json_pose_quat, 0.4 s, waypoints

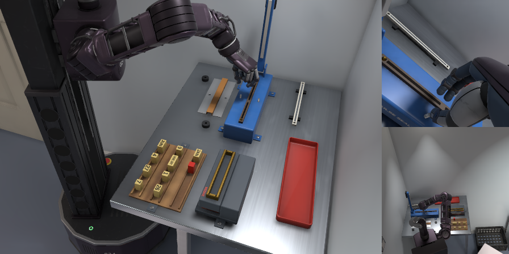R 508 -87 117, -1 0 -100, 94 -33 -1, 18, tips 13 25 104, 19 56 105, 5 56 105, -8 34 55, -18 33 49. Base. Camera 350 -996 778, 0 73 -68, 100 1 0
{"arm": {"position": [0.508, -0.087, 0.117], "rotation": [0.003, -0.817, -0.577, 0.002], "gripper": 0.018, "thumb": [0.013, 0.025, 0.104], "index": [0.019, 0.056, 0.105], "middle": [0.005, 0.056, 0.105], "ring": [-0.008, 0.034, 0.055], "little": [-0.018, 0.033, 0.049]}, "base": [0.000, 0.000, 0.000]}

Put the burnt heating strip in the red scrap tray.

{"arm": {"position": [0.527, -0.104, 0.116], "rotation": [0.000, -0.815, -0.579, -0.003], "gripper": 0.020, "thumb": [0.013, 0.022, 0.104], "index": [0.019, 0.055, 0.105], "middle": [0.005, 0.055, 0.104], "ring": [-0.008, 0.034, 0.056], "little": [-0.018, 0.033, 0.050]}, "base": [0.000, 0.000, -0.001]}
